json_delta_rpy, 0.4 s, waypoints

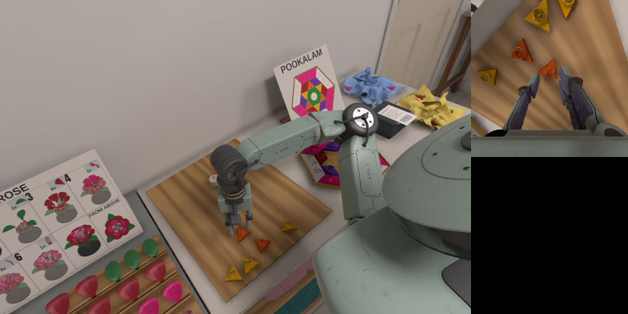R 508 187 66, 0 0 -100, 40 92 0, 36. Base. Camera 66 314 761, 69 -23 -68, -41 -90 -12

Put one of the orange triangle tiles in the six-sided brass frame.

{"arm": {"position": {"x": -0.8, "y": 0.6, "z": -26.5}}}
